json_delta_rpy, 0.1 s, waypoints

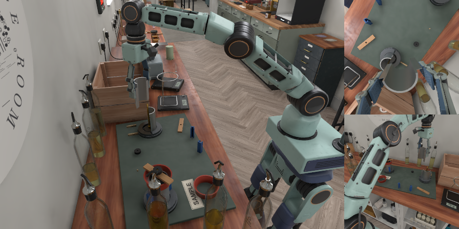R 646 -136 266, 4 -2 -100, 60 80 1, 84. Base. Camera 629 699 691, -10 -83 -56, -99 15 -3

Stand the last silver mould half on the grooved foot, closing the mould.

{"arm": {"position": {"x": 0.7, "y": -11.8, "z": 9.7}, "rotation": {"roll": -0.2, "pitch": -0.1, "yaw": 9.2}, "grip": 0.54}, "base": {"forward": 0.5, "left": -0.2, "turn_left": 0.0}}
